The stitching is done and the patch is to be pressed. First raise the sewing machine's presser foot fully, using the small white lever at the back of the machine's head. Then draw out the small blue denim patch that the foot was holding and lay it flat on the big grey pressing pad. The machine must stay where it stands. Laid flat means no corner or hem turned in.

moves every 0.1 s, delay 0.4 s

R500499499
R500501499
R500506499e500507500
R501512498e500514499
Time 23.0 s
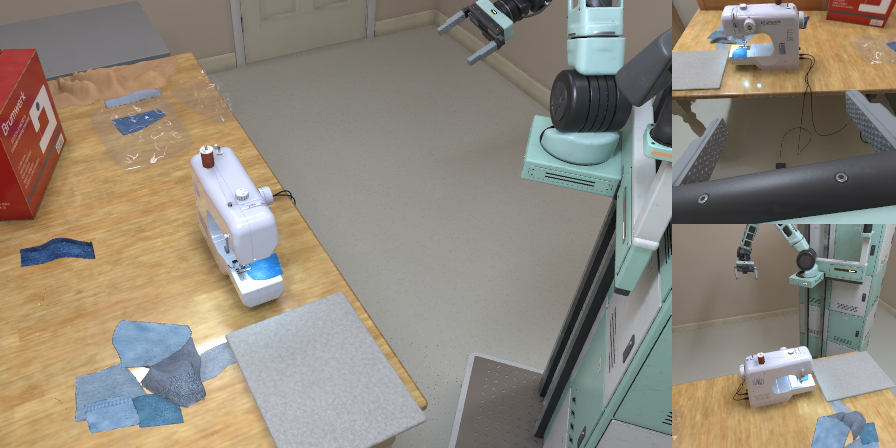C543 R568678597418543461450481585110e618584569

R501519498e500520499
R500524498e500523502
R500527499e500525504
R500523499e500523502
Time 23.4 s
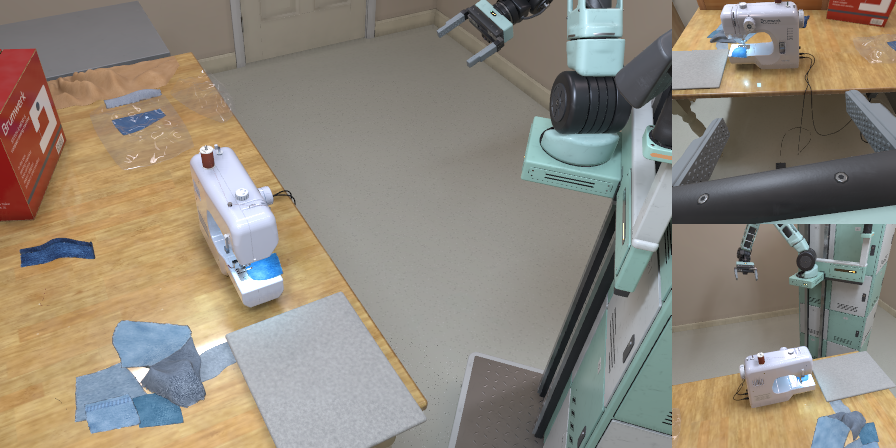C543 R568681597418542461450481585110e618587569

R501521499e500522500
R500520499e500521499
R500521499e500522500
R500521499e500522500
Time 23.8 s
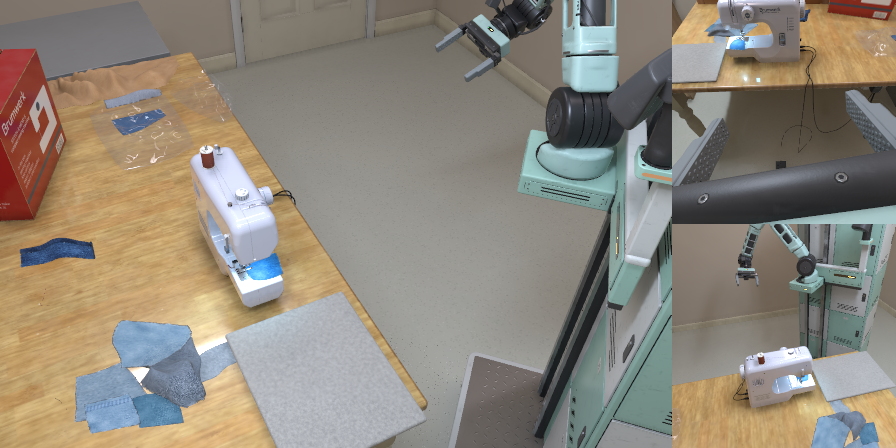C543 R568691597418542461450482585110e618596570

R501521499e500522500
R501522498e500522500
R500520498e500521499
R500520499e500521499
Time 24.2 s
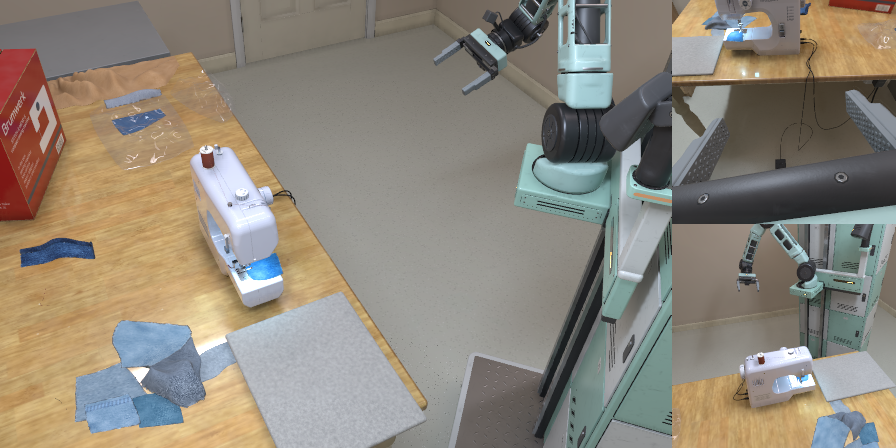C543 R568700597418542461450481585110e618605570

R500520499e500522499
R500519499e500521498
R500515499e500519495
R500508499e500512496
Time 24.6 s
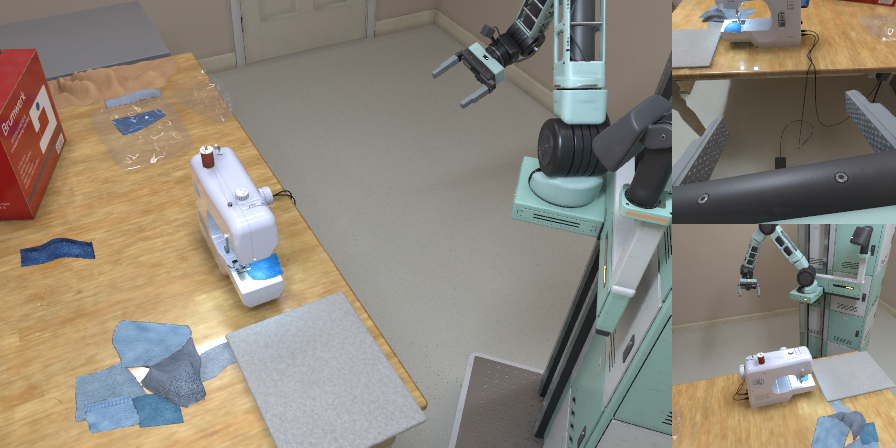C543 R568709597418542461450481585110e618614570

hold
hold
hold
hold
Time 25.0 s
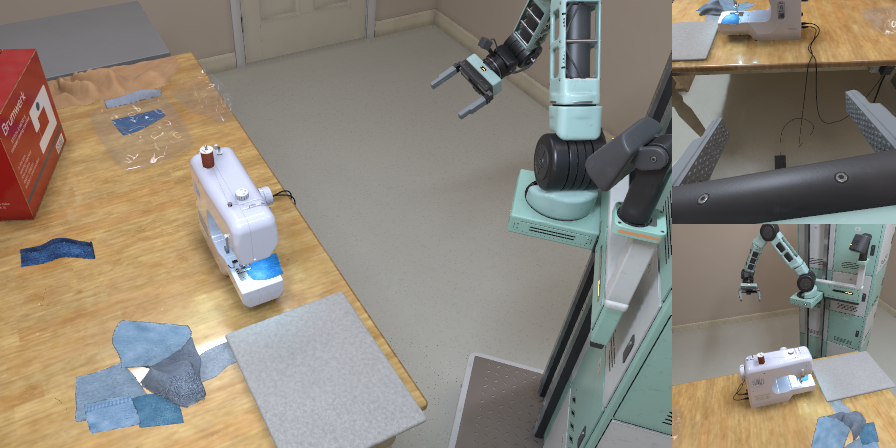C543 R568715597418542461450482585110e618622569

hold
R495500494503499499500
R488500487506497499497
R476499477510495498500
R467499470514493497500
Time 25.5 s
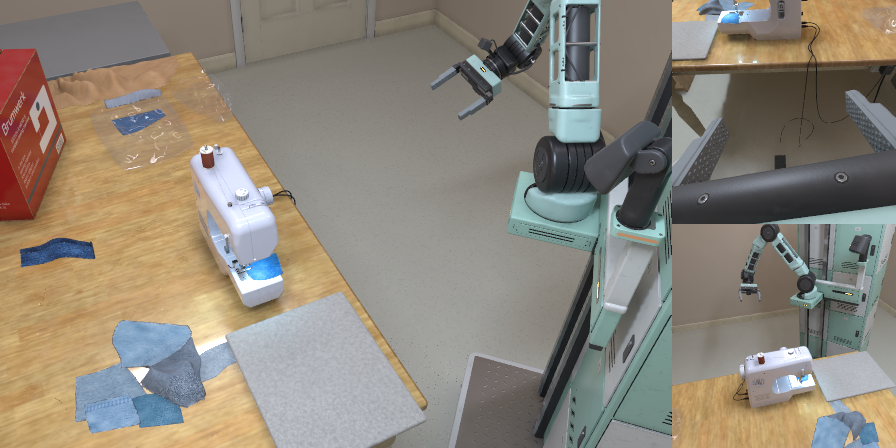C543 R568715597418542461450481585110e618621569

R461498465517491496500
R459498463517490495496
R458498462517490495500
R459499462517489495497
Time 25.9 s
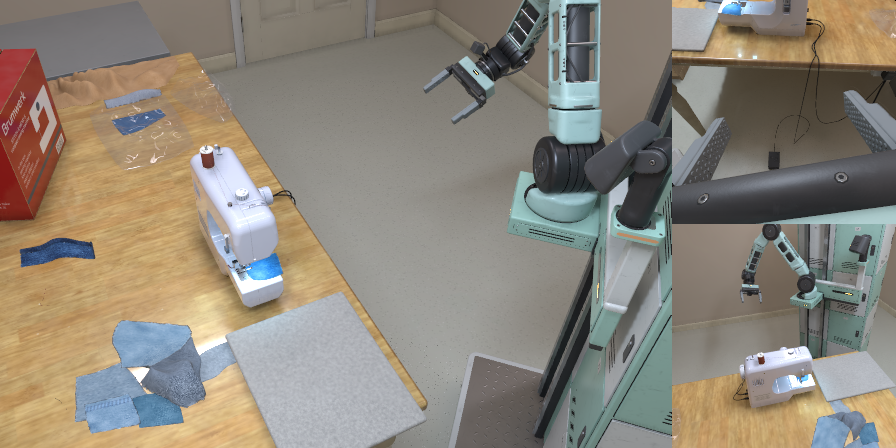C543 R559715589422549462445472579107e614617562

R460498463516489495500
R459498464516488495500
R459498463516488496500
R459499462516487496495
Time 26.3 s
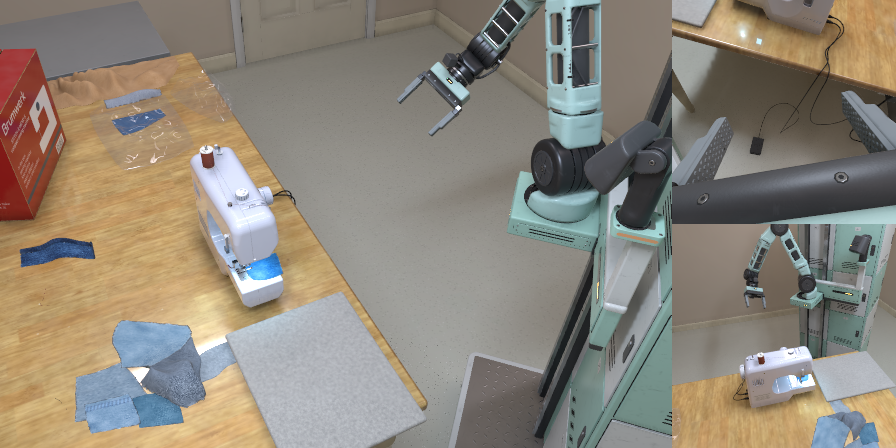C543 R543715574431563465432459561100e608611548

R460499460515487496500
R461500460514487496497
R462501458514486497500
R464503457514486498496
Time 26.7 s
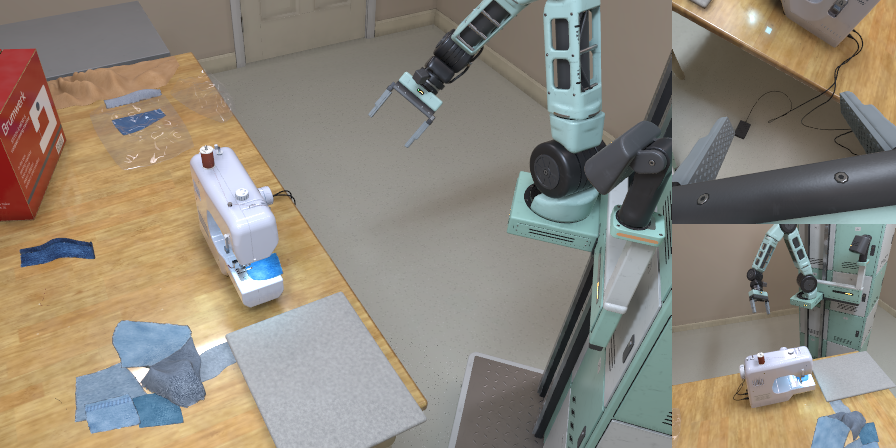C543 R526715559441575469421453538095e603608538

R466504454514486500500
R468506452513486501496
R472508451513487502500
R476511448513488503495
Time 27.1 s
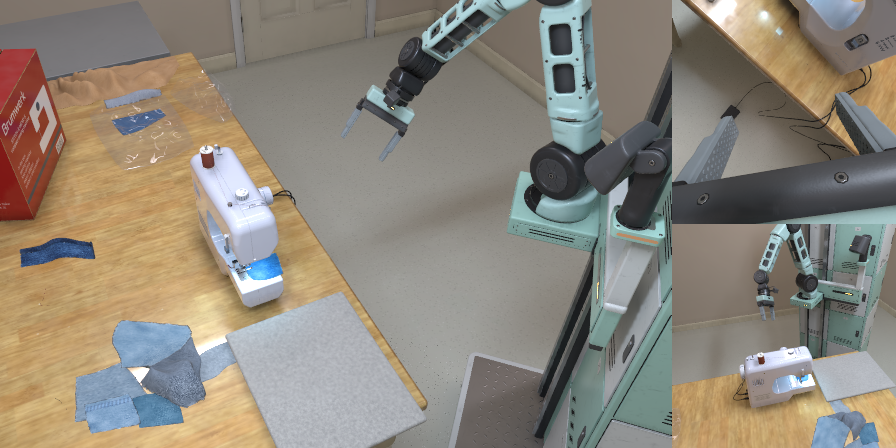C543 R511716543450583475413452512088e597608533

R482513447512489505500
R486516447511490508495
R491519448512492510500
R494521447512495512495
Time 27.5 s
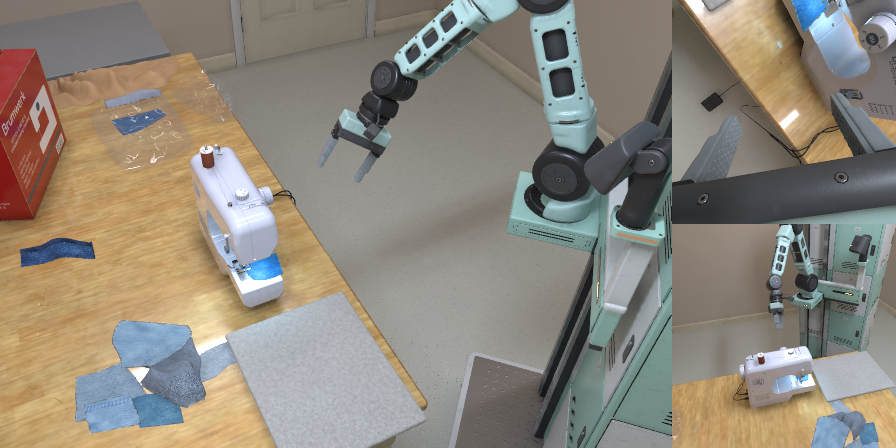C543 R499719523452586481415450487079e588610527

R493520448513498514500
R489518452513501515496
R484515457513504515500
R481512465512508515497
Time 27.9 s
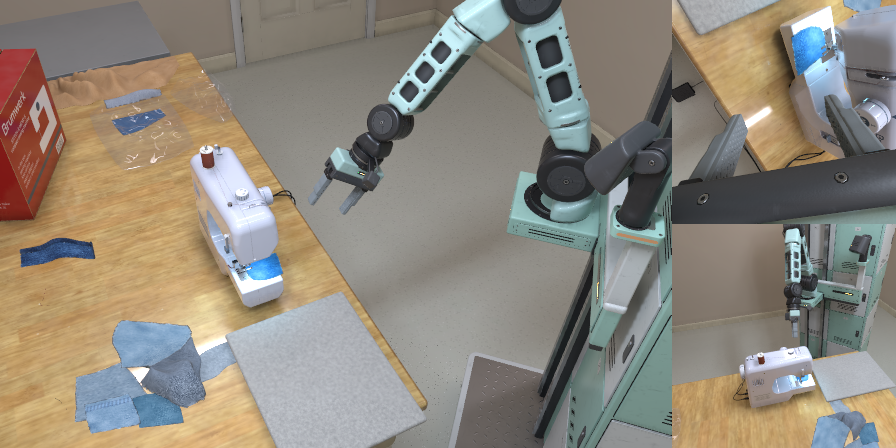C543 R494727501443582489424443469069e580613521

R479510471511510514500
R477508475511511514500
R476505480511513514500
R476503483510514513496
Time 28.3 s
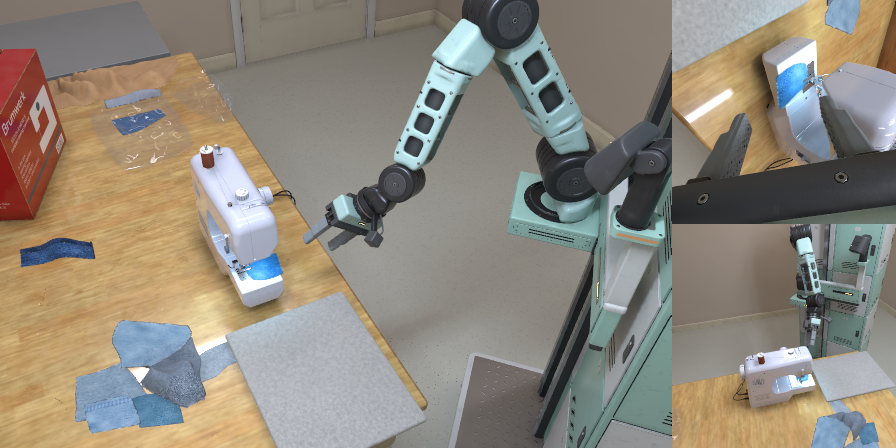C543 R489734484428569506435435461062e565620508

R475501485509514512500
R474500488509514512500
R475500489510514512500
R476500490510514512496
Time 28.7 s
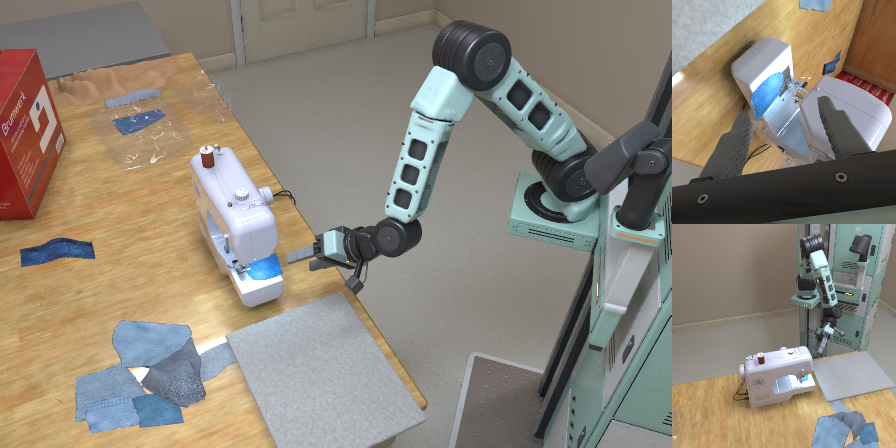C543 R479737475419552528441429462058e554633492

R476499490510515511500
R476499491510515510500
R476499490511515509500
R476499491511514509497
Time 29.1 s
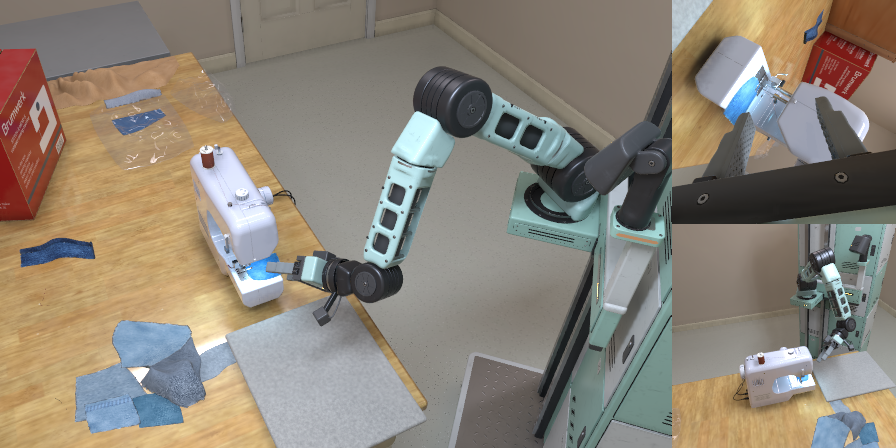C543 R468737470420534550446424463054e547648479

R478498491511514508500
R480498491511513507500
R485499492509510505500
R490499495506506504500
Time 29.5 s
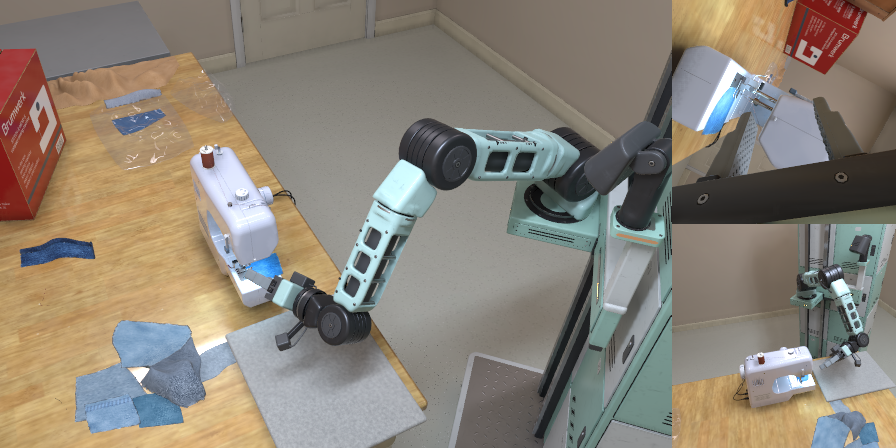C543 R458737466430515569448423464051e542667468

hold
hold
R500498500500500501500
hold
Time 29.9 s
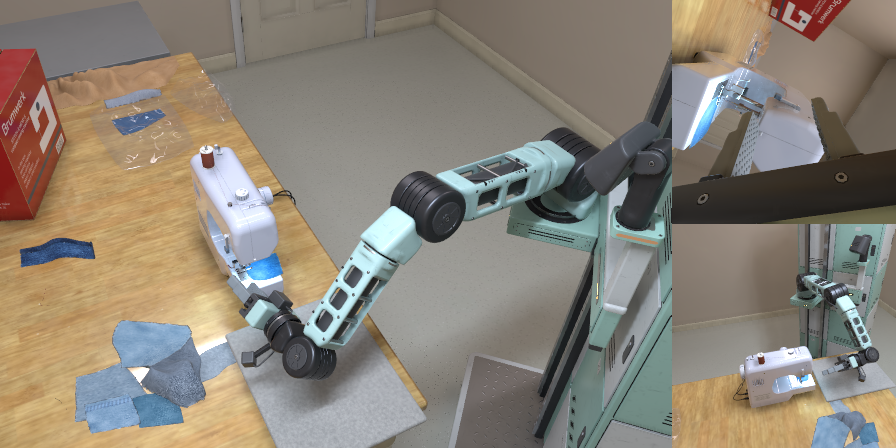C543 R452738463440501580448424462051e540687461

hold
hold
hold
hold
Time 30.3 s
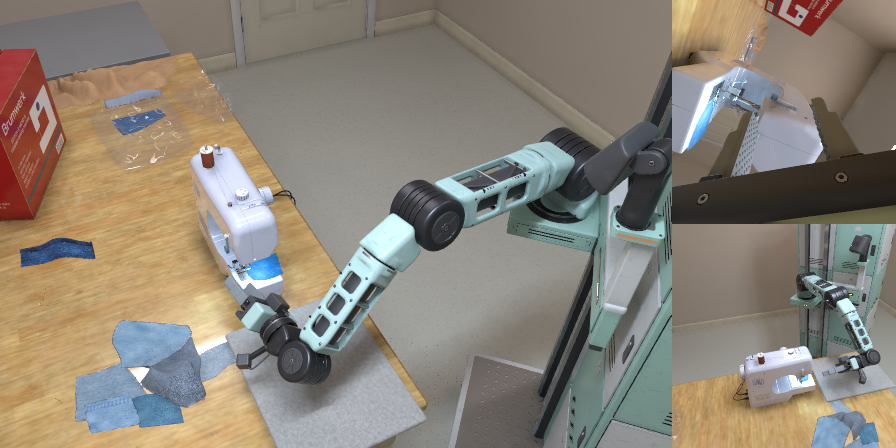C543 R451737463441500581448423462051e540689461

R502498500
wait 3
R497499506500502500500
R493500513500504500500
R487501522500506500500
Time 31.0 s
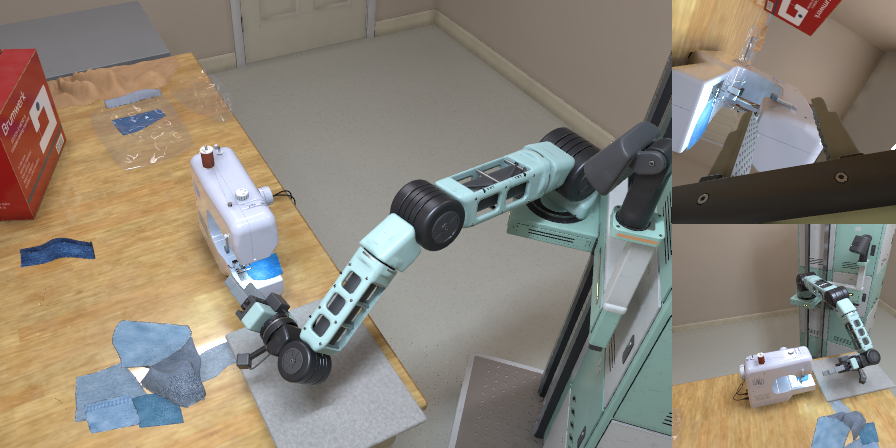C543 R452737463441500580448423462051e540688461

R485501526500507500500
R485500527500507500500
R487499526500505500500
R488499524500503500500
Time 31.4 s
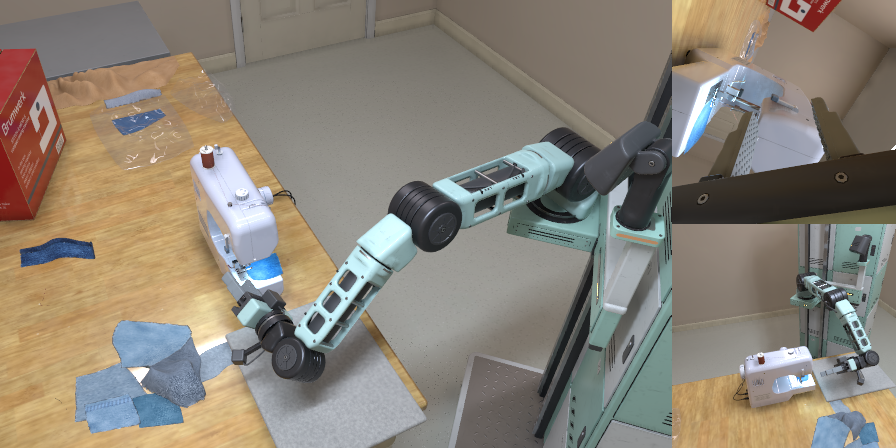C543 R449737468445500583447423464051e539692463

R488498525500502500500
R490499523
R492497520500501500500
R495495511500501500500
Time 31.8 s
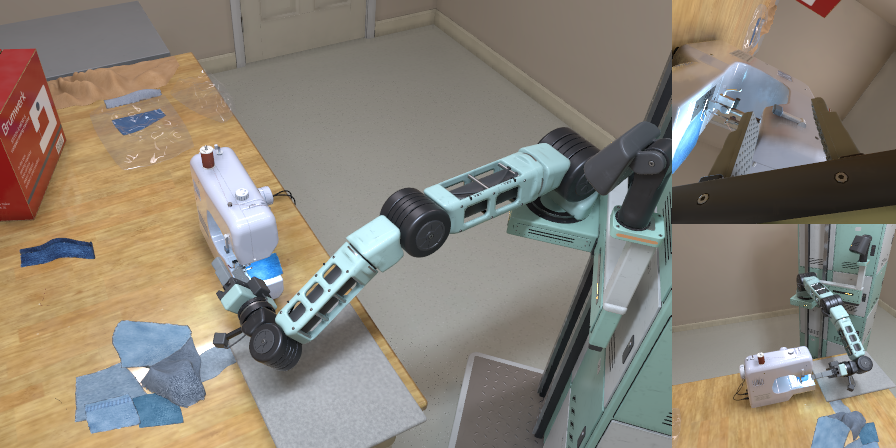C543 R442738479451500587444423469051e535698468

R498492505
R500492501500501501500
R499493499
R498495498500500500500
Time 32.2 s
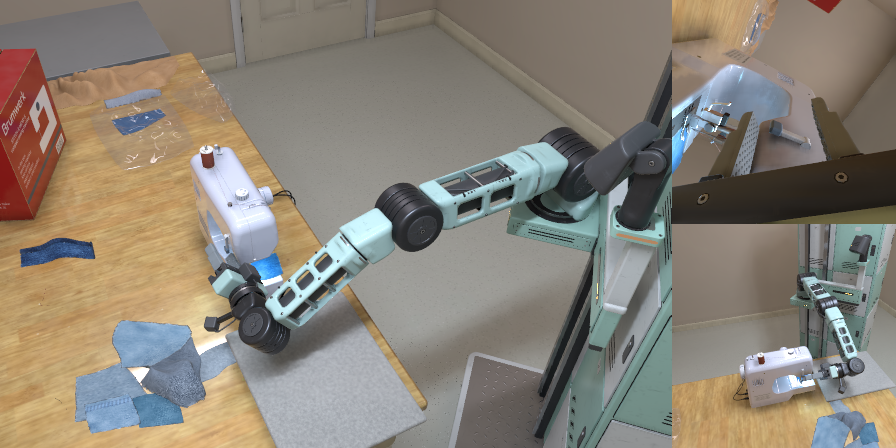C543 R439737486453500588443424470051e533699472

R496496497500499500500
R494495495501496500497
R492494494501494500500
R491492493501494500500
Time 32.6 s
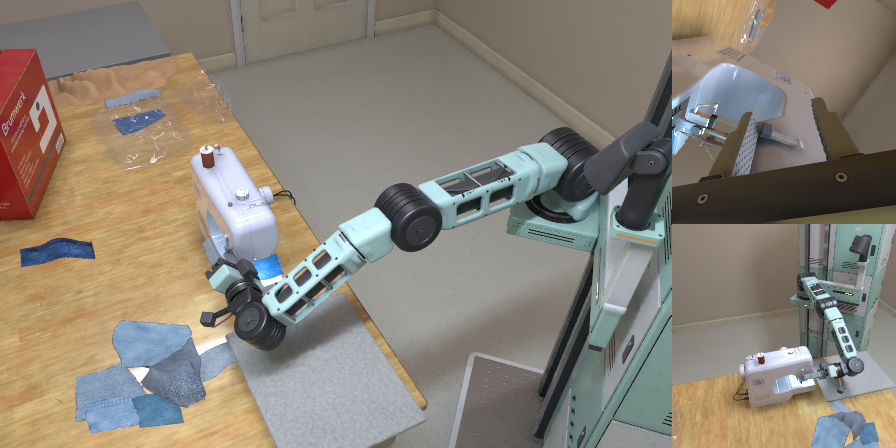C543 R438735487454500589443423471052e533700472

R491491493500494500500
R491490494500495500500
R493489495501496500500
R494489496
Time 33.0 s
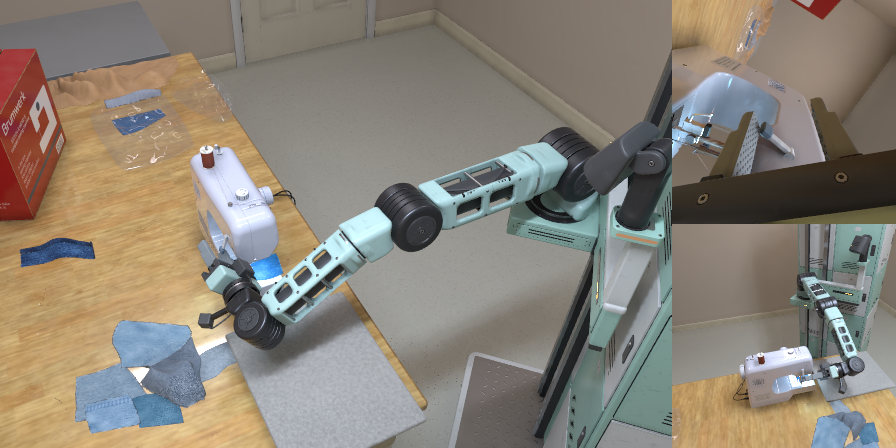C543 R435734484448500586445423467050e533699471

R496489497
R498492498500499500500
R499494499
hold
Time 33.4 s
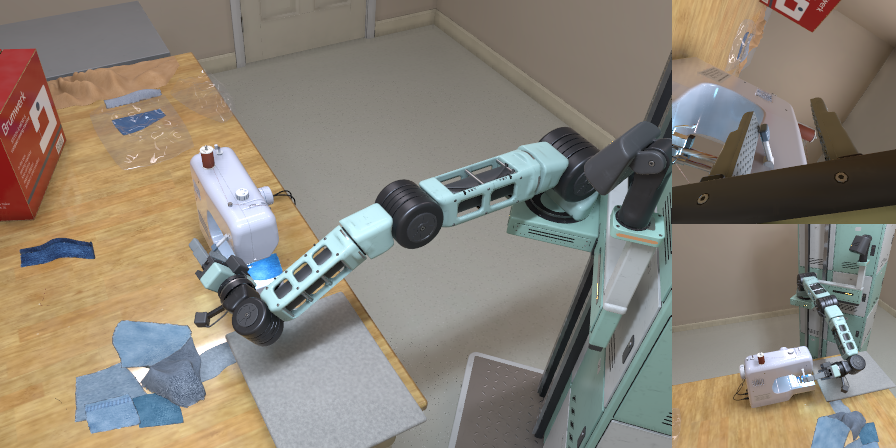C543 R431730482444500583447424464050e534697471

hold
R503499495500499501500
R507502491500498501500
R515505484498497501500
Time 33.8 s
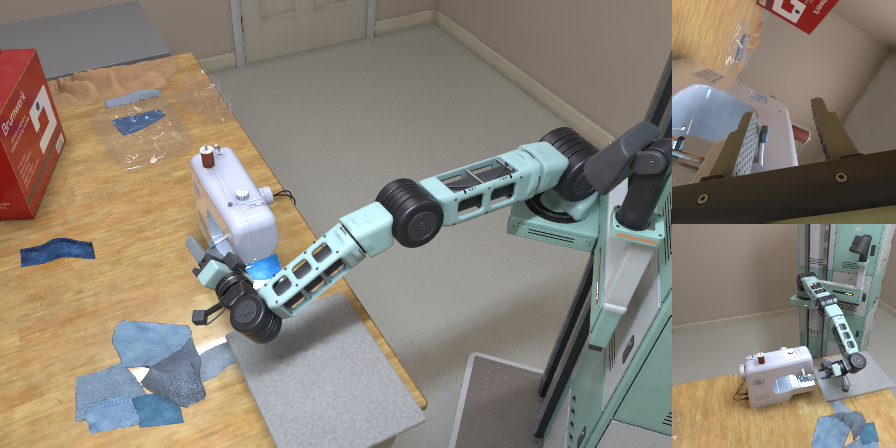C543 R431729482443501582446424464050e534696471

R523507479494496501503
R533508472489495501500e510458489
R540509468485495502504e513455490
R539511475482496502500e511458497
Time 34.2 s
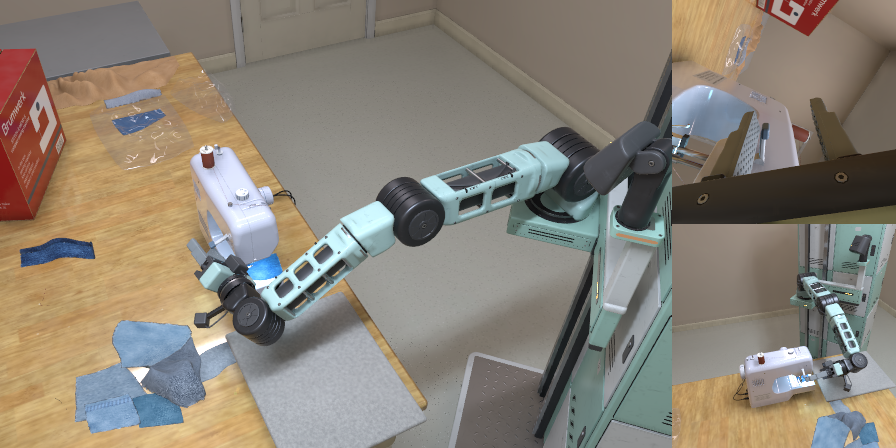C543 R433730479442501581448423464049e534693470

R533512486481498502500e508464505
R526513497479500501500e504468512
R522514502479501501500e503472515
R520514505479502500500
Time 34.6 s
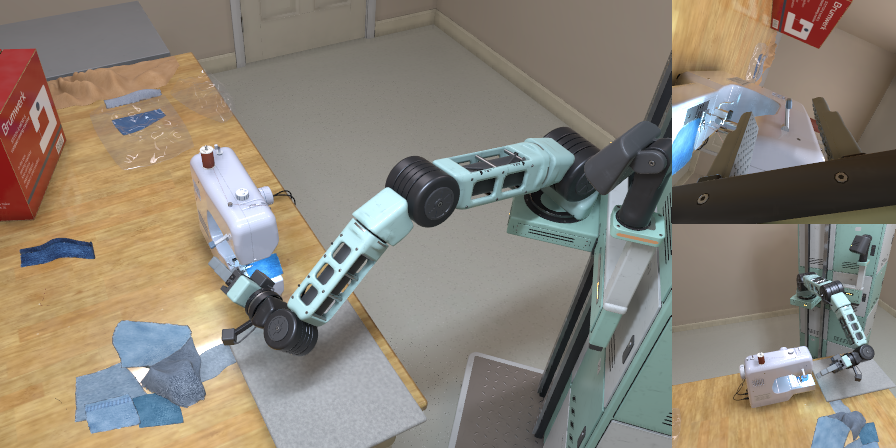C543 R447734468436514575452416475053e539676467

R520514505479503500503
R520513505479504499500
R521513505480504499500
R521514506480505498500
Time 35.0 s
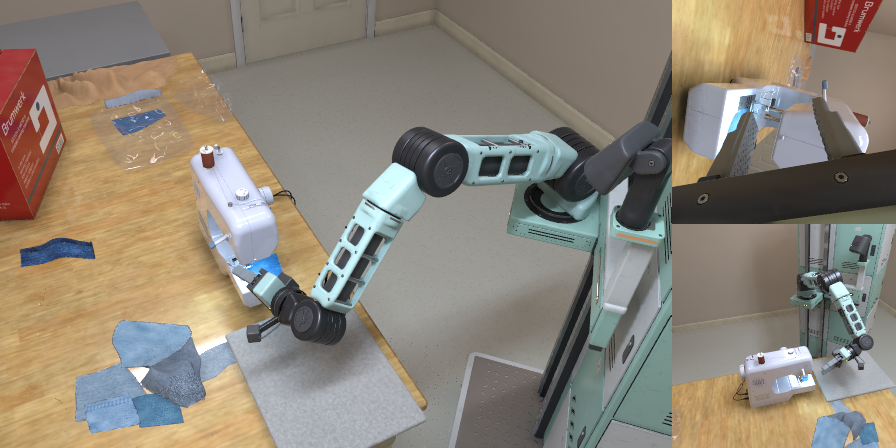C543 R457740468436534569453411500053e540664473

R520515508481505497500
R518519515482505495500
R516522522484504494500
R511519523489503494500
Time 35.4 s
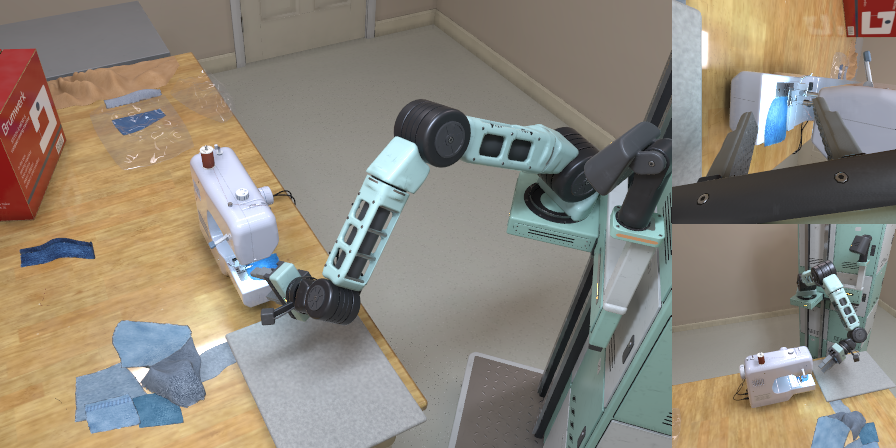C543 R465746470440554559453416528056e541655481

R506513518494501495500
R503506510
hold
R501499500500500500500
